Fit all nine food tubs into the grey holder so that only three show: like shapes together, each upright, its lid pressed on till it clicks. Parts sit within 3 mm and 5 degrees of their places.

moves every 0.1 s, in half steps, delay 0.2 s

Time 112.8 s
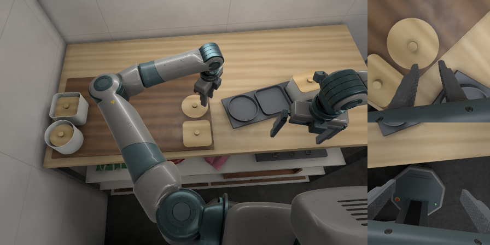C564 R580678319500600500598500481128e663624326 L510718378501600500557500582038e430653344

L476516498
L490508497
hold
hold
hold
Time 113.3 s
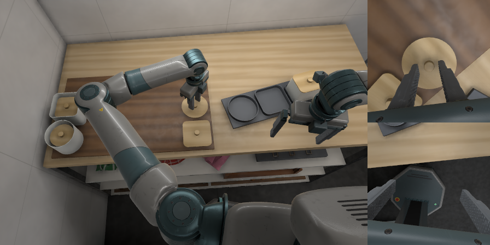C564 R580678319500600500598500481128e663624326 L502723378500600500557500582038e425655340

hold
hold
L504496498
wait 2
L502498498
L502498498
hold
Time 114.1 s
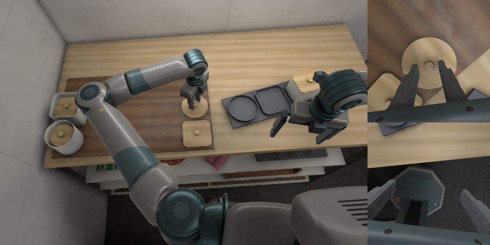C564 R580678319500600500598500481128e663624326 L502723378500600500557500582038e426655340

hold
L502506498
L502512498
L502518498
L502516498
L502510498
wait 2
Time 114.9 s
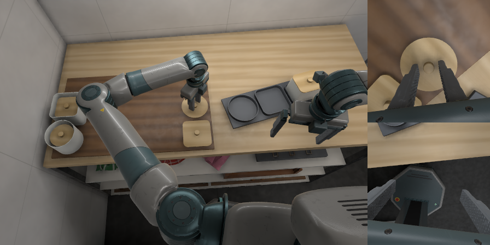C564 R580678319500600500598500481128e663624326 L502726378500600500557500582038e426656340

L502498496500500500462
hold
hold
L500498498
L500496498
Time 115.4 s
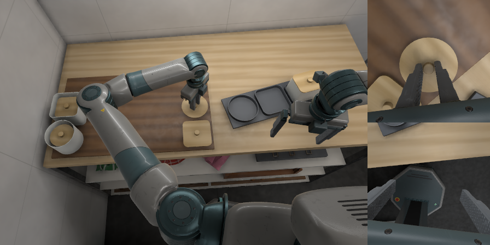C564 R580678319500600500598500481128e663624326 L502726378500600500557500582020e426656340

L500488498
L498478498
L486464495
L469458489
L440454480
L412454473
